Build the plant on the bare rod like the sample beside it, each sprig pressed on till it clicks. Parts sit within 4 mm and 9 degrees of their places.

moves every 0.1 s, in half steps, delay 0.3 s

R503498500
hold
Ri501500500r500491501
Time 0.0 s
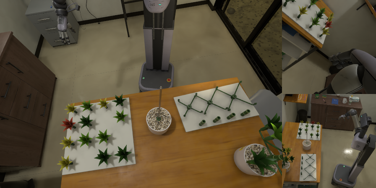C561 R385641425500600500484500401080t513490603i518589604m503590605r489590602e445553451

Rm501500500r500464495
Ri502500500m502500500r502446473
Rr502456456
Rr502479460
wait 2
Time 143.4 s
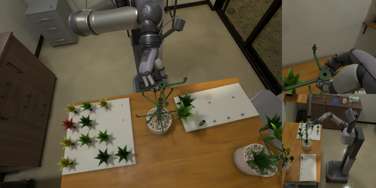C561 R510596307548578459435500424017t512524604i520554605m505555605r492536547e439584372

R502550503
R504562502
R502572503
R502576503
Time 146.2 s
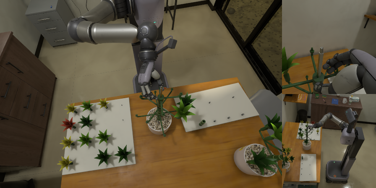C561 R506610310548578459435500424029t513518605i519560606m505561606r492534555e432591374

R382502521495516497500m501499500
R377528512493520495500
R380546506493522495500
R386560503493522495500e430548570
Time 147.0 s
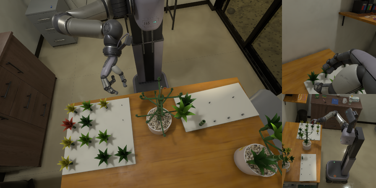C561 R468615315543572445422499438029t513518605i519560606m506560605r492534555e406598395

R397582515493520495500
R398582522492520496500
R398580529492520496500
R400578535492518496500
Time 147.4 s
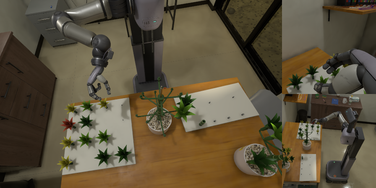C561 R449629316538568437415500448029t513518605i519560606m506560605r492534555e399603408

R401576542492518496500
R401574549492520496500
R405572557493520498500
R407570563493520498500
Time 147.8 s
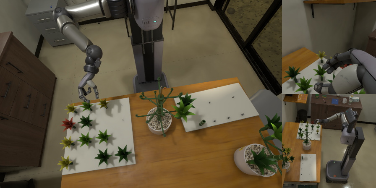C561 R431643321532564430409500458029t513518605i519560606m506560605r492534555e395605422

R411570568493520498500
R412572572492520496500
R413572571492520496500
R415578567490520497500
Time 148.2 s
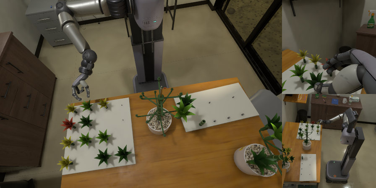C561 R413656332525560424405500469029t513518605i519560606m506560605r492534555e394605435

R419582561492522499500
R421592549492522499500
R426598532492522499500
R438598505492520499500
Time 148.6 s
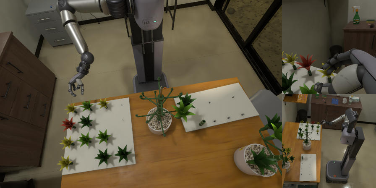C561 R398670344516555418402500481029t513518605i519560606m506560605r492534555e394606442

R454588480494516499500
R473564463
R488540459498506501500e511516420
R496518472
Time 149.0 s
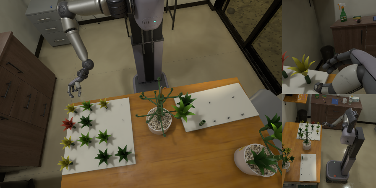C561 R387685347507551414400500492029t513518605i519560606m506560605r492534555e394608436

R500506487500502500500
hold
hold
hold
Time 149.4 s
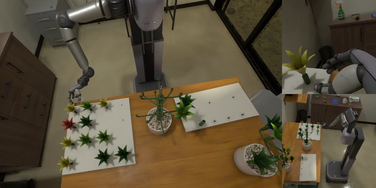C561 R384692341504550414400500495029t513518605i519560606m506560605r492534555e395611421

hold
R502500499
hold
hold
R503500500
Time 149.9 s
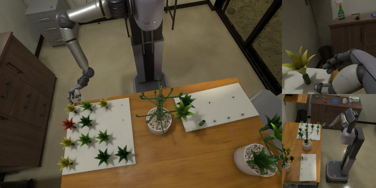C561 R384692341504550414400500495029t513518605i519560606m506560605r492534555e395611421

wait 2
R504504479
R505512461
R506516447
R505518445
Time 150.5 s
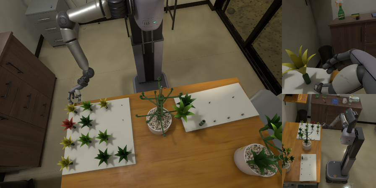C561 R384692341504550414400500495029t513518605i519560606m506560605r492534555e395611420

R504514453
R504512466
R502506480
hold
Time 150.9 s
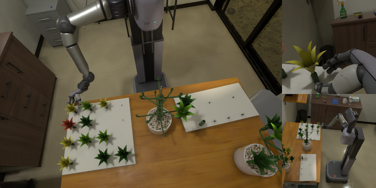C561 R384695332504550414400500495029t513518605i519560606m506560605r492534555e399613409

hold
R503498500t500504500i500495500m500495500
Rt500505500i500494500m500494500
Rt500505500i500494500
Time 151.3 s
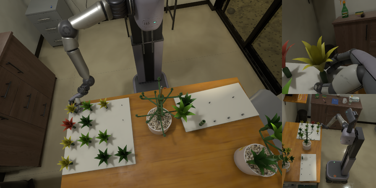C561 R384697328504550414400500495029t513518605i519560606m506560605r492534555e400614406

Rt500505500i500493500m500494500
Rt500504500i500494500m500494500
Rt500504500i500493500m500494500
Rt500505500m500498500
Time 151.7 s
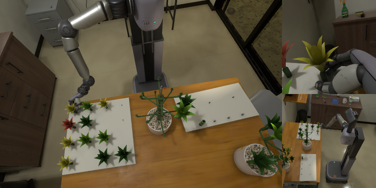C561 R385697328504550414400500495018t513523605i520554606m506554606r492534555e400614406

Rt500505500i500499499m499500499
Rt500502500i500498499m499498499
Rt500504498i499494498m499495498
Rt500508497i499491497m500492497r500500498
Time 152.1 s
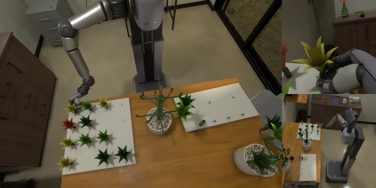C561 R384697328504550414400500495010t513527605i520549606m506550606r492534555e400614406

Rt501509496i499491497
R504496502t501509497r500500497
R504484502
R503472500i498494498r500500498
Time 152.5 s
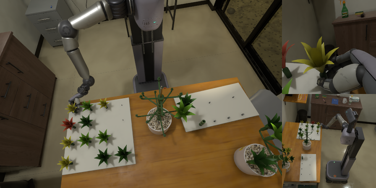C561 R384697328504550414400500495007t513528604i520547606m505549605r492534554e400614406

R503458500r500500498
R501456502
R501468502m499495498r500500498
hold
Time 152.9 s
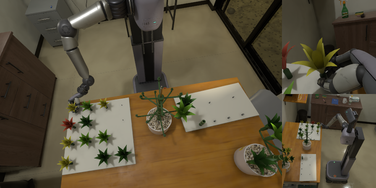C561 R385694328504550414400500495006t512528604i521546605m506548605r492534552e399612409

Rt502510497r500500498
hold
hold
R503478500r500501499
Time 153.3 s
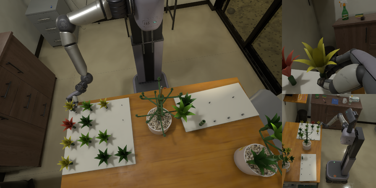C561 R384689328504550414400500495006t513528604i520546605m505548605r492534550e398611412

R507454499
R519422492500498500500
R537402486500494500500
R560392479500492500500t501510497r500501499
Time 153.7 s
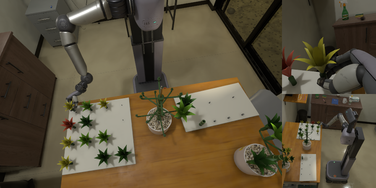C561 R385688328504550414400500495006t513528604i520546605m505548605r492535548e397610415

R577394472500490500500
R592402471502488499500
R601410469502486499500
R606414473502486499500
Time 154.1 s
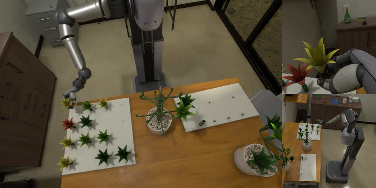C561 R392671326507551414400500492005t513529604i520546605m505548605r492536547e394610425

R610418475500486500500
R612420478501486502500
R614422477503486500500
R614422477503486500500
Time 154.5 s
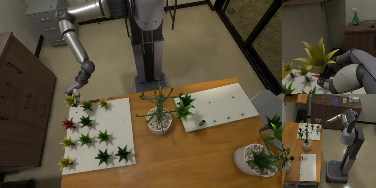C561 R407657321513551415401501486005t513529604i520546605m505548605r492536547e395609424

R615424478502488499500
R614424479502488499500e521472433
R615424481502486499500e526470433
R614424484502486499500e534472430
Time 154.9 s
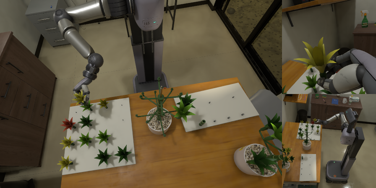C561 R429642317521552417403501477005t513529604i520546605m505548605r492536547e397605413

R615422488500486500500e538462432
R614422497501486502500e543456435
R613422505501484502500m500497499e545454441
R614422515502484499500e548454447
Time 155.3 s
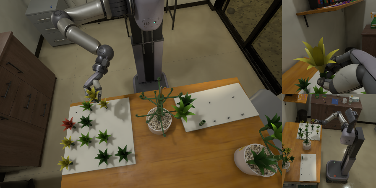C561 R446630314527553419405502470005t513529604i520546605m505548605r492536547e401601404

R615426524502484499500e552454449
R616428528502484499500e560452450
R619432529503484500500e564450452
R621436524503484500500e570452453
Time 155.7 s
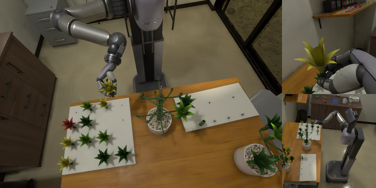C561 R469615314534554423408503461005t513529604i520546605m505548605r492536547e411591391

R624442522503482500500
R625450511500482500500
R628458498500482500500
R623474482500486500500
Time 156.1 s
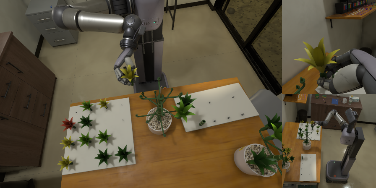C561 R490604319541555428412503452005t513529604i520546605m505548605r492536547e423582382

R612488468502488499500
R584504462
R556510464500496500500
R528510478
